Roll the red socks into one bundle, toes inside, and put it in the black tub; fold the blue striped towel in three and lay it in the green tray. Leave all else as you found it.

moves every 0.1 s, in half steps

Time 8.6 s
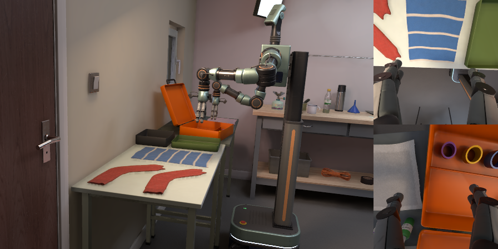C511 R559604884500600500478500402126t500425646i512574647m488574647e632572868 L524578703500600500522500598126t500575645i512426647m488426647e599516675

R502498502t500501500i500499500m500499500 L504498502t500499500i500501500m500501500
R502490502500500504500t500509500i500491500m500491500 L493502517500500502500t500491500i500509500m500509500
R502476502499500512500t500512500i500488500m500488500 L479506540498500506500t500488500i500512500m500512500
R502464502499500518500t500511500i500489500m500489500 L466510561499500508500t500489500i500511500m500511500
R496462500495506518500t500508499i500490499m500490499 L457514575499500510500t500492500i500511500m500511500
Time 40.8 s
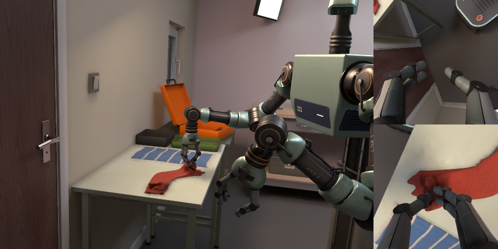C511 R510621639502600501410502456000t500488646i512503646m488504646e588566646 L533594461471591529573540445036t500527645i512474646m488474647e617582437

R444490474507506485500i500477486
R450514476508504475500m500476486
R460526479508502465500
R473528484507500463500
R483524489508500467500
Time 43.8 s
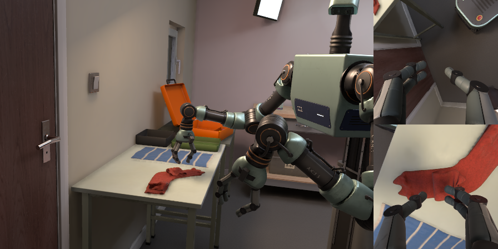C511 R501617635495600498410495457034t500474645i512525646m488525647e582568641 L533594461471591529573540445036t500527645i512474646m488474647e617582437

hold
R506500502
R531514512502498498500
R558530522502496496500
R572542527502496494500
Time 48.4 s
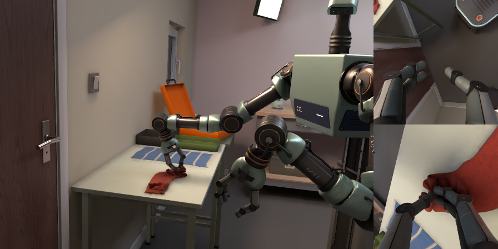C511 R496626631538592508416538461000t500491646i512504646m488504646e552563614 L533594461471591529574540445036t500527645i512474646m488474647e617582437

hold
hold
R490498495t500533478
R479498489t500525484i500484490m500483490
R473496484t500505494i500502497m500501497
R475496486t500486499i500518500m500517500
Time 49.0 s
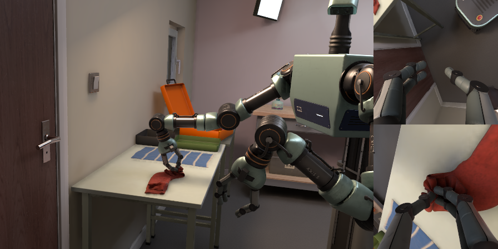C511 R492626630538592508416538461000t500491645i512505645m488505645e547558611 L533594461471591529574540445036t500527645i512474646m488474647e617582437

R487488493499500508500t500482500i500521501m500521501
R502480502497500514500t500480502i500521502m500521502
R513476507495498518500t500491501i500510501m500510501
R512474505495498520500i500503500m500502500
R512474503495500518500t500501500i500499500m500499500
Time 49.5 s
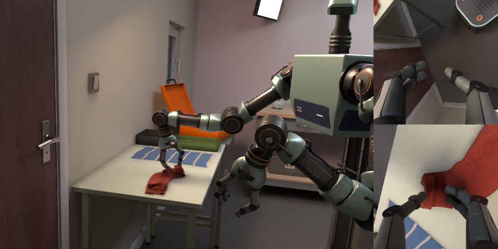C511 R491622630527596506413527459036t500473645i512526647m488526646e554565616 L533594461471591529573540445036t500527645i512474646m488474647e617582437

R512476503495500518500
R523482510492500525500
R539488519490500535500
R552492524489498539500
R543492517490498531500
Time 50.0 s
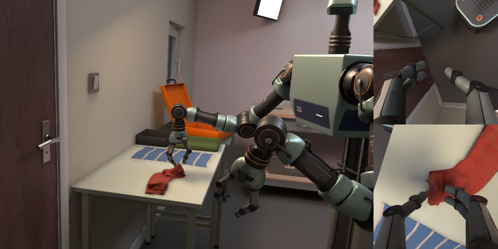C511 R497618633502600500409502458034t500474645i512525647m488525646e576570634 L533594461471591529573540445036t500527645i512474646m488474647e617582437

hold
hold
R498500496
hold
R500518502500502502500
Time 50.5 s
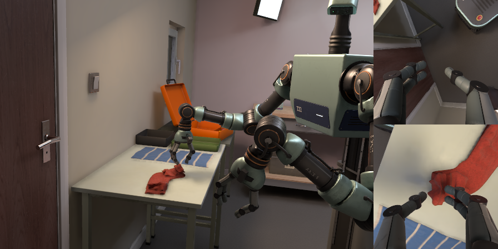C511 R499618633496600498410495458034t500474645i512525646m488525646e581569639 L533594461472591529574540445036t500527645i512474646m488474647e617582437

R492550505498504506500
R486568505496504506500
R486558503496504506500
R490534501
R498514500
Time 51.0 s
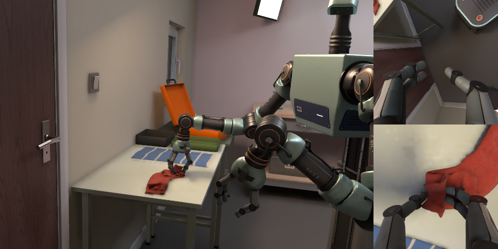C511 R496630634492600496409491461034t500474645i512525646m488525646e581572635 L533594461471591529574540445036t500527645i512474646m488474647e617582437

hold
Rm500501501
hold
Ri500501501
Rt500501501i500500501m500500501
R502504500t500504500i500496500m500496500
R498506500
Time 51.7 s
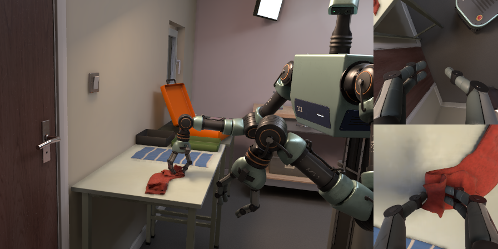C511 R496630634491599496409490460031t500475646i512523646m488523647e581572635 L533594461471591529573540445036t500527645i512474646m488474647e617582437

R496506498t500505500i500495500m500495500
R498506498t500504500m500496500
R498506498t500504500i500496500m500496500
R498506498t500505500i500496501m500496501
R498506498
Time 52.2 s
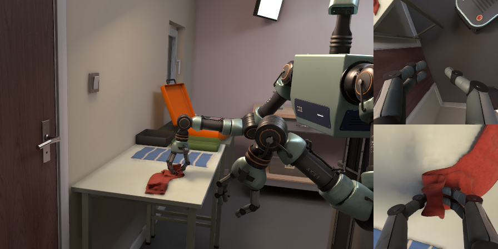C511 R494631633491599496409490460019t500481645i512517646m488517646e579573634 L533594461471591529573540445036t500527645i512474646m488474647e617582437

R498506498t500505500i500497501m500497501
R498506498t500505500i500496501m500496501
R498506498t500505500m500496501
R498506498t500505500i500496501m500496501
R498506498t500506499i500496500m500496500
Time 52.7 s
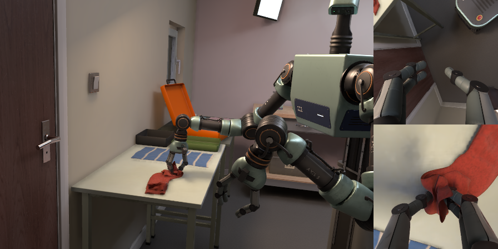C511 R493630633491599496409490460008t500486646i512511646m488510646e578573632 L533594461471591529573540445036t500527645i512474646m488474647e617582437

R498508498t500507499i500496500m500495500
R498508498t500502499i500496500m500495500
hold
R500508500i500496500m500501500
Ri500496501
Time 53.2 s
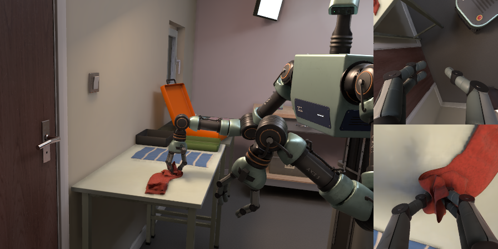C511 R492630632491599496409490460005t500484647i512507646m488507646e576573631 L533594461471591529573540445036t500527645i512474646m488474647e617582437

Ri500496500
R500484496502494496500t500511495i500495497m500494498
R495454490505488492500t500524488i500486492m500484493
R487436481509476489500t500533480i500478486m500476487
R482436471515466487500t500533480i500477487m500477487
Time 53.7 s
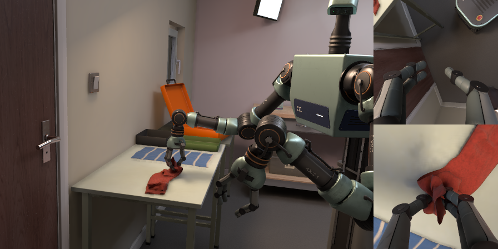C511 R490623630496600499412495453000t500488645i512505645m488505645e572572629 L533594461471591529574540445036t500527645i512474646m488474647e617582437

R479448461519458489500t500531480
R477460458521456488500
R477476460523456484500
R477492462523460480500
R477502462524462476500
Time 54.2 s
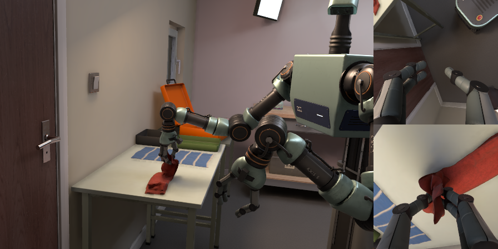C511 R484615621506598517437517425000t500488645i512504645m488505645e559571611 L533594461471591529574540445036t500527645i512474646m488474647e617582437

R477506464526464474500
R477516464530462476500
R479526463531464482500
R481542463533464490500
R481554463534466500500
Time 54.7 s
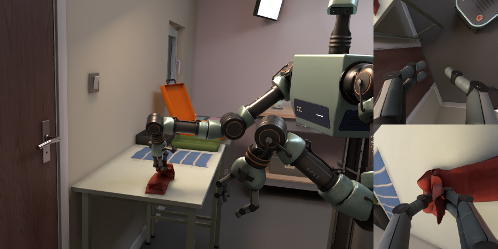C511 R478621612514588545468547418000t500488645i512504645m488504645e550565591 L533594461471591529574540445036t500527645i512474646m488474647e617582437

R488544473526474502500
R495520486
hold
hold
hold
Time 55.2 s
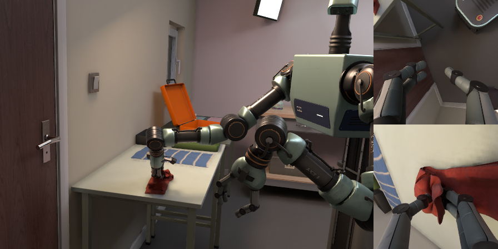C511 R476627608507582557477557421000t500488645i512504645m488504645e550565585 L533594461471591529573540445036t500527645i512474646m488474647e617582437

hold
hold
hold
R502494502t500527484i500482490m500482490
R502486502496502502500t500513493i500496497m500496497
R500464502482512507500t500495499i500513501m500512501
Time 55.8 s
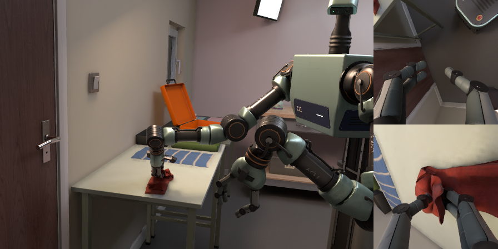C511 R476625608507584554475554420000t500488645i512506645m488506645e550566585 L533594461471591529574540445036t500527645i512474646m488474647e617582437

R500446504467522512500t500488501i500518502m500518502
R512452521459528515500t500486501i500519502m500519502
R527474538457530515500i500512501m500512501
R538488551457530515500t500496500i500504500m500504500
R540492553457530515500t500500501i500499500
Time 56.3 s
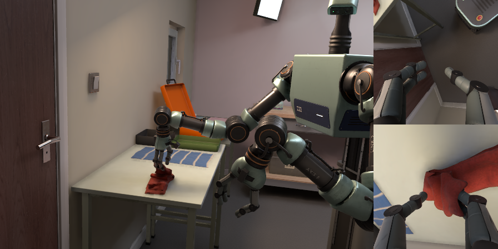C511 R481617615504598520449519416033t500475645i512525647m488524647e556571603 L533594461471591529573540445036t500527645i512474646m488474647e617582437

R540494553457530515500t500501500m500499500
R536494548459528515500m500499500
R524496530473518510500
hold
hold
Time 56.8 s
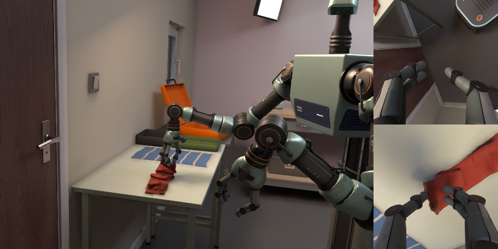C511 R486617623497600496436495424030t500476645i512523647m488523646e567571624 L533594461471591529574540445036t500527645i512474646m488474647e617582437

hold
R502498498
hold
hold
R504496500
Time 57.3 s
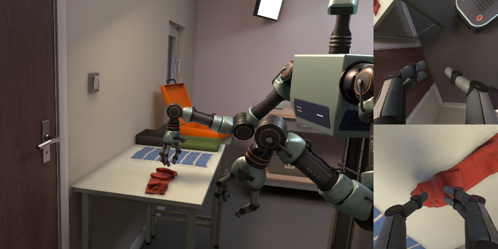C511 R486617623497600496436495424030t500476645i512523647m488523646e567571624 L533594461471591529573540445036t500527645i512474646m488474647e617582437

hold
hold
hold
R500516522502478500500
R497534542504456498500
R498544554504446496500
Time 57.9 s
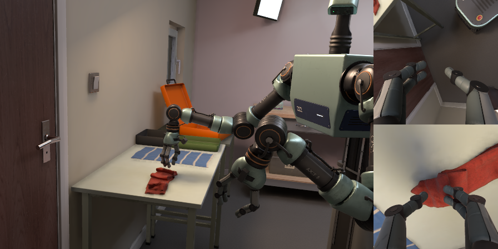C511 R486620627498600497448497415030t500476645i512523647m488523646e566570625 L533594461471591529573540445036t500527645i512474646m488474647e617582437

R498544552506448498500
R499548536504464500500
R501550518502480500500
R500532504
R502512502502498502500
